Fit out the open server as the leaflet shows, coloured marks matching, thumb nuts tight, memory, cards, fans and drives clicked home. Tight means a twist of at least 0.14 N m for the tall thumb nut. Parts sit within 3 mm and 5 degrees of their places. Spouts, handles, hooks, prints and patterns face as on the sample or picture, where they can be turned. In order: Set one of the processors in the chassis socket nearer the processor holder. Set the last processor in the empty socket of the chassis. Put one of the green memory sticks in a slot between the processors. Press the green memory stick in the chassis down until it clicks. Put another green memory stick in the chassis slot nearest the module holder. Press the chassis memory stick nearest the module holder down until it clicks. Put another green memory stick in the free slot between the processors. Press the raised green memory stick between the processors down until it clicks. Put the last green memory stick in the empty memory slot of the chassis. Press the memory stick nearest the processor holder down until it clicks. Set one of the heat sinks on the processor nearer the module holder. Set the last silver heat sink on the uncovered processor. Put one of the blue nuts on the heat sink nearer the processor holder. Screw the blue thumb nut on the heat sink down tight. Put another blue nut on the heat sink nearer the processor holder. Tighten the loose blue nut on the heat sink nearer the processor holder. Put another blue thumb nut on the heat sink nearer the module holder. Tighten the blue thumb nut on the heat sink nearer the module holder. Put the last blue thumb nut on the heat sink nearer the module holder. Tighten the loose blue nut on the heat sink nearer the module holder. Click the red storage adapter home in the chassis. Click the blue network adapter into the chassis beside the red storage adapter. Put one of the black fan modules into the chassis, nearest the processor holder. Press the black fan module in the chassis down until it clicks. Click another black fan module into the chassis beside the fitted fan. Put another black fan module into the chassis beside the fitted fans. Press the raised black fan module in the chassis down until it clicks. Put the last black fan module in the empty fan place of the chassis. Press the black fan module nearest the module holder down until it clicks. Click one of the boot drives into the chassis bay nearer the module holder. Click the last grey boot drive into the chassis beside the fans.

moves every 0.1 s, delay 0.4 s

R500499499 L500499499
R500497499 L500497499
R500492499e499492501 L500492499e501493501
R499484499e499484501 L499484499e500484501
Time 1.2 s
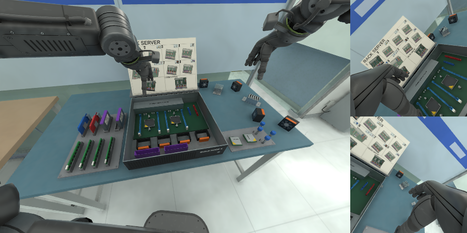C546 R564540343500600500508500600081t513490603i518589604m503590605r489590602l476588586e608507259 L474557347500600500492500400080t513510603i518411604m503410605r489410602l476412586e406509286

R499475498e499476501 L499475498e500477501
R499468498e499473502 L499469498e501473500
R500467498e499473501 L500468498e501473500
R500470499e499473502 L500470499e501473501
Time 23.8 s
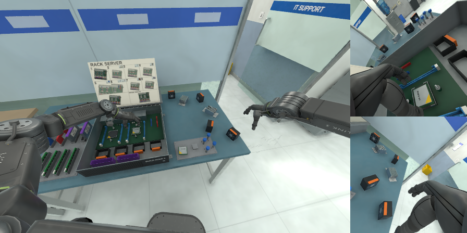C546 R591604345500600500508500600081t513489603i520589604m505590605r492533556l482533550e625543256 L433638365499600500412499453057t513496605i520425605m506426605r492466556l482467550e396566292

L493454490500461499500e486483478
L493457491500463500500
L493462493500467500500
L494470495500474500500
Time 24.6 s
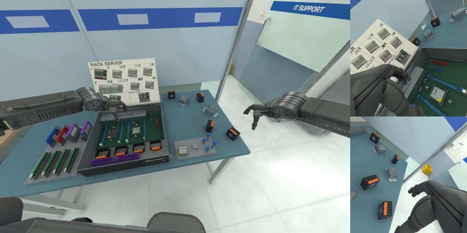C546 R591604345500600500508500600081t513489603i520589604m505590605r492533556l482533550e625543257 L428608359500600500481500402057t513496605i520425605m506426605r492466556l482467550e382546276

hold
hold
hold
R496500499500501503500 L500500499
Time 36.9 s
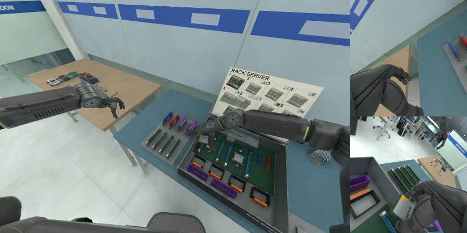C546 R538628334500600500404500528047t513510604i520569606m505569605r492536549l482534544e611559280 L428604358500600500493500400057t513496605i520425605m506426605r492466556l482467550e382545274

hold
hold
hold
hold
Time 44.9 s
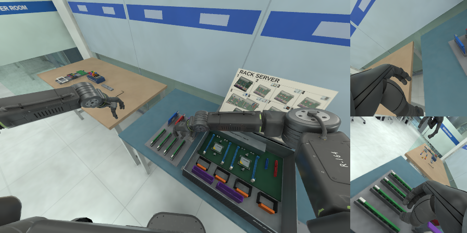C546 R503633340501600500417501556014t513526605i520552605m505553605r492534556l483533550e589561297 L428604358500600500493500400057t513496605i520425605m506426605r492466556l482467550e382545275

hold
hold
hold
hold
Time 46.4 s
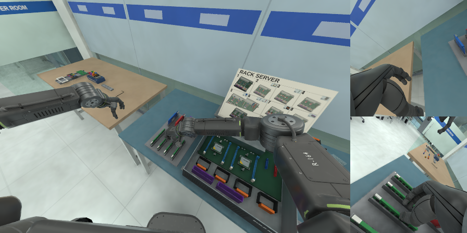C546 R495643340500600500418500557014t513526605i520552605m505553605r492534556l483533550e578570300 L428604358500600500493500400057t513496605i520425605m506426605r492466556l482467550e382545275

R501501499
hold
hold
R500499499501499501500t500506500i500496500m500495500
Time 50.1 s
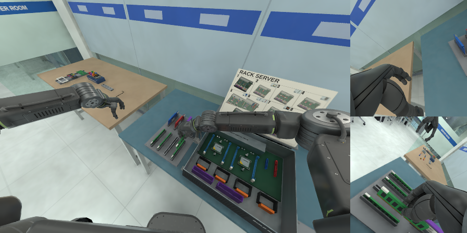C546 R514627336499600501417499556000t512534604i520546605m505547605r492529555l483533547e598558292 L428604358500600500493500400057t513496605i520425605m506426605r492466556l482467550e382545275

R567502485
R567502485
R567505485
R565510486e518503459
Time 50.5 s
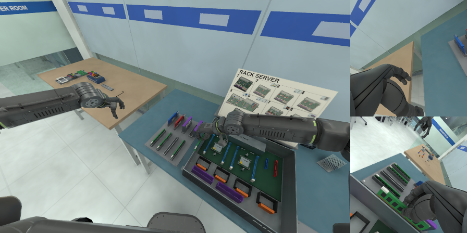C546 R537625331499600501417499556000t512534604i520546605m505547605r492529555l483533547e613554278 L428604358500600500493500400057t513496605i520425605m506426605r492466556l482467550e382545275

R563517486
R555527488
R546535490
R531537493
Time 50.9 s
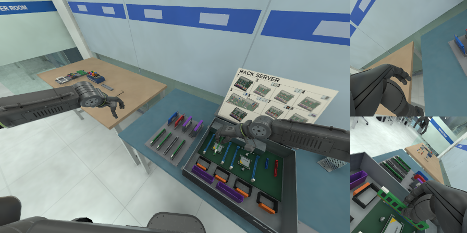C546 R559625327499600501417499556000t512534604i520546605m505547605r492529555l483533547e623554262 L428603358500600500493500400057t513496605i520425605m506426605r492466556l482467550e381545275

R517533496500500499500
R506522498
hold
R500502499
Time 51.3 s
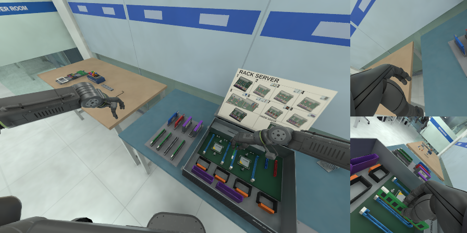C546 R579634323499600500417499556000t512534604i520546605m505547605r492529555l483533547e627557251 L428604359500600500493500400057t513496605i520425605m506426605r492466556l482467550e381545275

hold
hold
hold
hold
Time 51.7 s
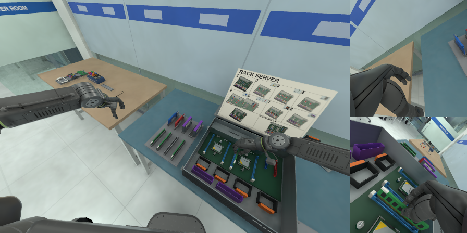C546 R583643322499600500417499556000t512534604i520546605m505547605r492529555l483533547e626560252 L428604358500600500493500400057t513496605i520425605m506426605r492466556l482467550e381545275

R499499499
R498499499
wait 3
R501500498503500505500
R502502498506501510500
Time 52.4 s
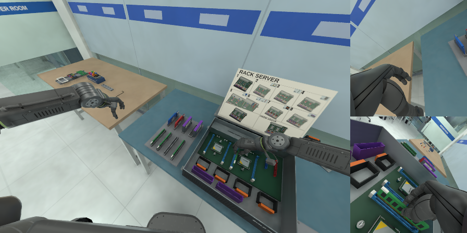C546 R583643322500600500417500556000t512534604i520546605m505547605r492529555l483533547e626560252 L428604358500600500493500400057t513496605i520425605m506426605r492466556l482467550e381545275

R503504498506501509500
R502506498
R500507499
R499508499
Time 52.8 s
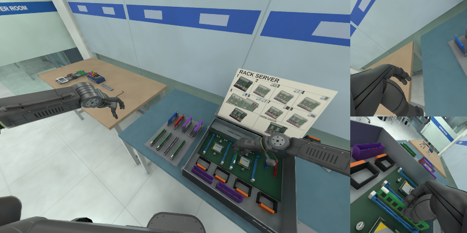C546 R583643322497600502417497556000t512534604i520546605m505547605r492529555l483533547e627560252 L428604358500600500493500400057t513496605i520425605m506426605r492466556l482467550e382545275

R499507500501500500500
R499506499
R500505498
hold
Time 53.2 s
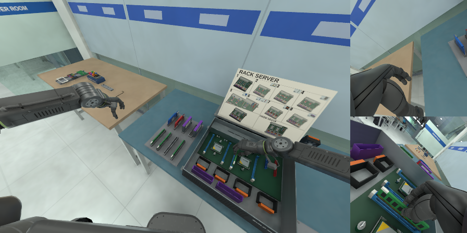C546 R583645322491599506418489556000t512534604i520546605m505547605r492529555l483533547e627563250 L428604359500600500493500400057t513496605i520425605m506426605r492466556l482467550e381545275

hold
hold
hold
R500499499t501514494i499493497m500493496r500499501
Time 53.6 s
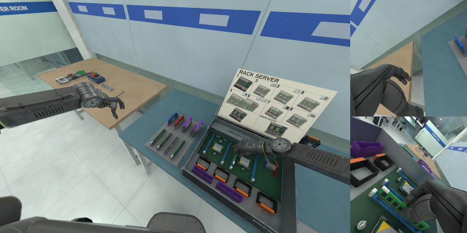C546 R583647322491599507418488556000t512534604i520546605m505547605r492529555l483533547e627564251 L428604359500600501493501400057t513496605i520425605m506426605r492466556l482467550e382545275

R500498499t500505498i500498499m500497499
R500496499t500499500i500501500m500501500r500500499
R500493499t500499500r500501499
R500489498500500499500t500499500i499502500m500502500
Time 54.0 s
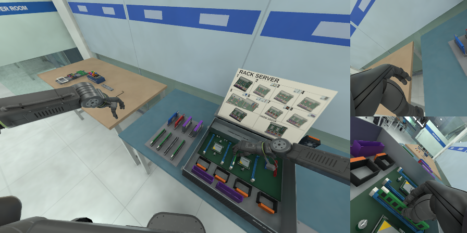C546 R583647322491599507418488556000t512534604i520546605m505547605r492529555l483533547e627564250 L428604359500600500493500400057t513496605i520425605m506426605r492466556l482467550e382545275

R501486498498500497500t500498500i500502500m500502500
R503489496496500494500t500497500i500504500m500504500
R506493496494500491500t500496500i500503500m500503500r500502501l500500501e500489505
R505497496494500493500r500503501l500500502e499492507
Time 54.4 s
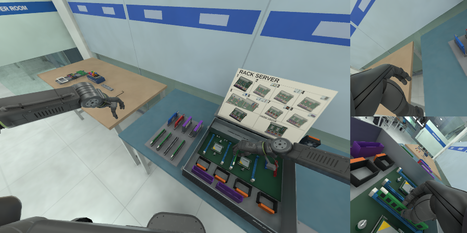C546 R583646322491599507418489556004t512532605i520548605m505548606r492529554l483533547e627564250 L428604358500600500493500400057t513496605i520425605m506426605r492466556l482467550e381545275

Rr500503501l500500503e499494506
Rr499503500
Rr499501500
Rr500501500
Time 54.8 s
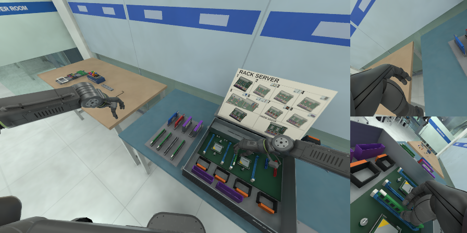C546 R585643321498600502418497557011t512528605i520551605m506552606r492530555l483533547e627561250 L428604359500600500493500400057t513496605i520425605m506426605r492466556l482467550e381545275

hold
R501501498501499499500
R501503497
R501504497
R500504498
R499505499
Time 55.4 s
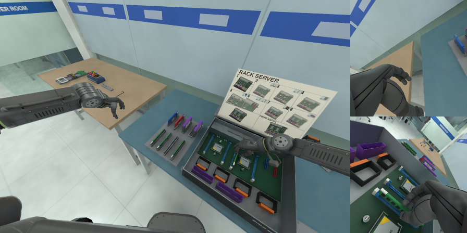C546 R585643321500600499418500557012t512527605i520552605m506552606r492533555l482533550e627560251 L428604358500600500493500400057t513496605i520425605m506426605r492466556l482467550e381545275

R499507499
R499509500
R499510500
R500512500m500502501
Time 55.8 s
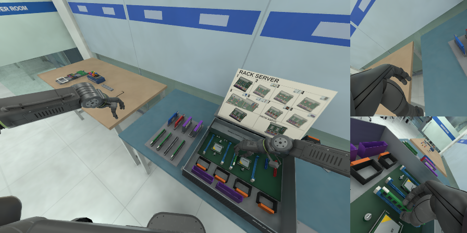C546 R586644320501600500417500556012t512527605i520551605m506552605r492533555l482533550e627560251 L428604358500600500493500400057t513496605i520425605m506426605r492466556l482467550e381545275

R501513499i501504502
R502513498m500505502
Ri501507503
Rm500505502
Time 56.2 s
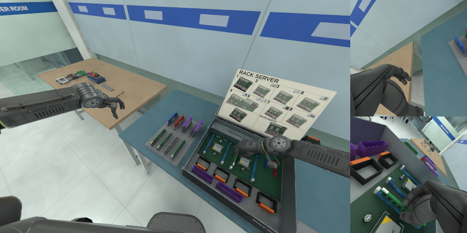C546 R585645321500600501417500556009t512527605i519549604m505549604r492533555l482533550e627561252 L428604359500600501493501400057t513496605i520425605m506426605r492466556l482467550e382545276

Ri501508503
Ri502509503m500506503
R502507498t500499500i502510503m500507503
R501496498i502511503
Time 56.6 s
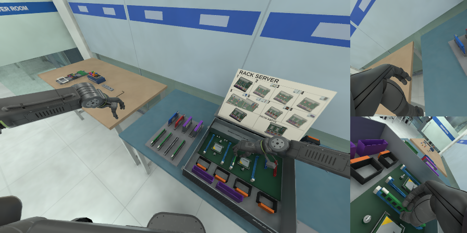C546 R585647321500600501417499556009t512527605i519548604m505550604r492533555l482533550e627561253 L428604359500600501493501400057t513496605i520425605m506426605r492466556l482467550e382545276

R497483499i502512503m501508503
R482470504
R466461509i500499500m500499500
R449466513i499494498m500496498e493489524
R440475517i499494498m500496498e488489536
R436485519i499496499m500497499e482492545
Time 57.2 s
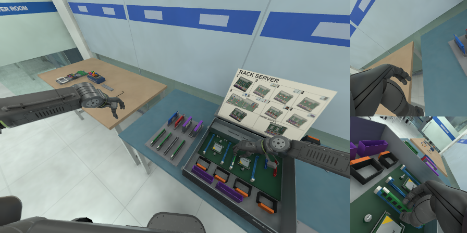C546 R585645320500600500417500556018t512526605i521557607m505556607r492533555l482533550e627560251 L428604359500600500493500400057t513496605i520425605m506426605r492466556l482467550e382545275

R435492519e477493549
R435496518
R434498518
R433499518
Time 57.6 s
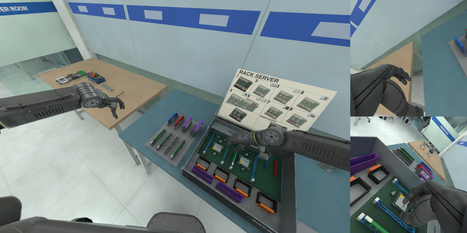C546 R570634325501600500417501556015t512526605i520554605m506554606r492533555l482533550e625557257 L428604359500600501493501400057t513496605i520425605m506426605r492466556l482467550e382545275

R433499519
R434499519e456506544
R434499519e453505541
R435500519e449507538
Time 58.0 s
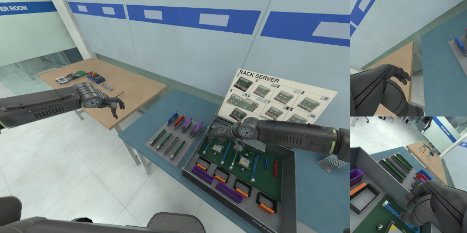C546 R548632331501600500417501556014t512526605i520552605m505552606r492533555l482533550e616555274 L428604358500600500493500400057t513496605i520425605m506426605r492466556l482467550e381545275

R435500519e447509534
R435500519501501501500e446510529
R435501519e442511526
R435503519e439512522
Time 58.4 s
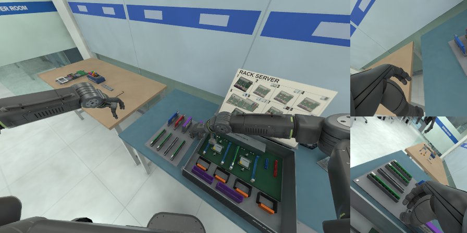C546 R525632338501600500417501556014t512526605i520552605m505552606r492533555l482533550e602557289 L428604358500600500493500400057t513496605i520425605m506426605r492466556l482467550e382545275

R436506518e437515517
R439511518e435518512
R444517516e437521506
R458522512
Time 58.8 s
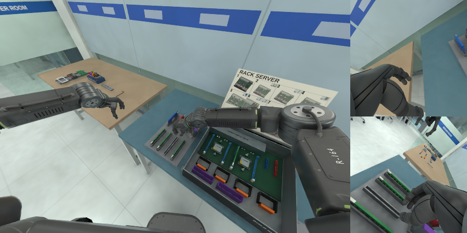C546 R503632345501600500417501556014t512526605i520552605m505552606r492533555l482533550e583559300 L428604358500600500493500400057t513496605i520425605m506426605r492466556l482467550e382545275

R474524508
R489518504
R497510501
hold
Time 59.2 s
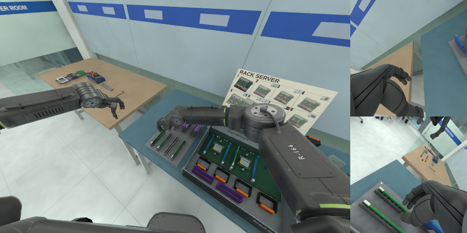C546 R481636351501600500417501556014t512526605i520552605m505552606r492533555l482533550e562565305 L428604358500600500493500400057t513496605i520425605m506426605r492466556l482467550e382545275

hold
hold
hold
hold
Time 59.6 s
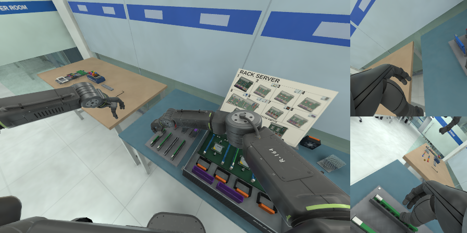C546 R474642354500600500417500556014t512526605i520552605m505552606r492533555l482533550e552570304 L428604358500600500493500400057t513496605i520425605m506426605r492466556l482467550e382545275

R502499499
R503499498
hold
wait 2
R501509499
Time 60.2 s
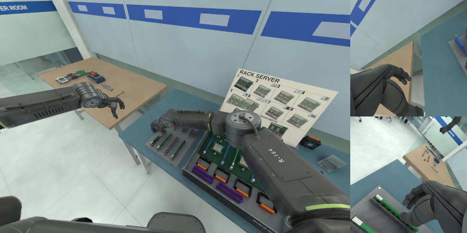C546 R474642354500600501417500556014t512526605i520552605m505552606r492533555l482533550e552570304 L428604358500600500493500400057t513496605i520425605m506426605r492466556l482467550e382545275

R501518500
R501524500
R501521500e492522493
R501514499
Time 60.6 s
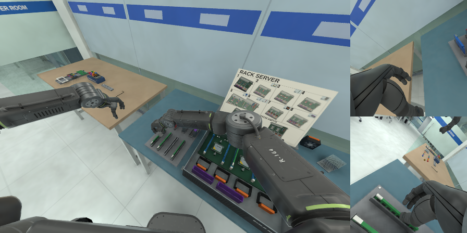C546 R474642354500600501417500556014t512526605i520552605m505552606r492533555l482533550e553570304 L428604358500600500493500400057t513496605i520425605m506426605r492466556l482467550e382545275

hold
R501501498500500500500
hold
hold
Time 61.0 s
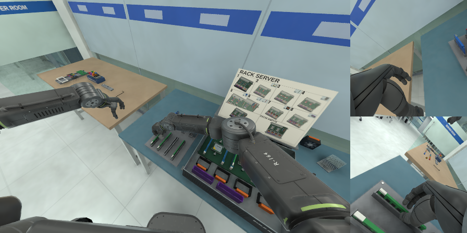C546 R474650354500600500417500556014t512526605i520552605m505552606r492533555l482533550e551575303 L428604358500600500493500400057t513496605i520425605m506426605r492466556l482467550e382545275

R501498498500500501500t500503500i500497500m500497500
Rt500505500i500495500m500494500
Rt500505500i500494500
Rt500505500i500494500m500494500
R501499499t500505500i500494500m500499500
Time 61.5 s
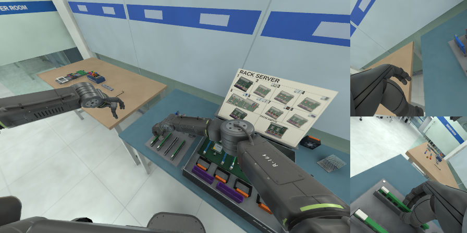C546 R474651354500600500417500556014t512526605i520552605m505552606r492533555l482533550e550578302 L428604358500600500493500400057t513496605i520425605m506426605r492466556l482467550e382545275

Rt500502499i500498499m500497498
Rt501509497i499495498m499494497r500501499
Rt502516493i498492495m499491495r500500498l500500498
Rt503521491i498491495m499491496r500500497
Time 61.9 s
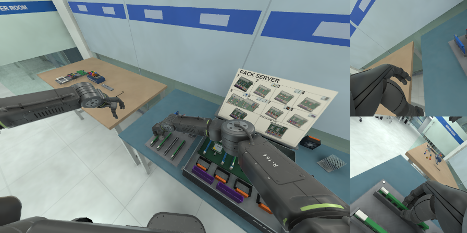C546 R474651354500600500417500556004t512531605i520547606m506548607r492533555l482533550e551578302 L428604358500600500493500400057t513496605i520425605m506426605r492466556l482467550e382545275

Rm499492496
Rt502520492i497489496m499491496r500500498l501500498
Rr500500498
Rr500500498l500500498
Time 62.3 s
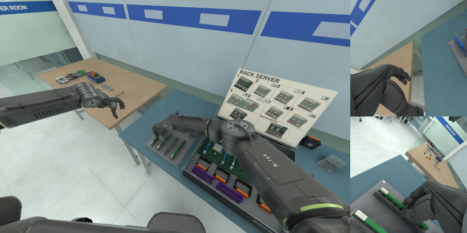C546 R474651354500600500417500556000t512532604i520545606m505545605r492534554l482533549e551578302 L428604358500600500493500400057t513496605i520425605m506426605r492466556l482467550e382545275

Ri497491496r500498501
hold
hold
Rm500490495r500498501
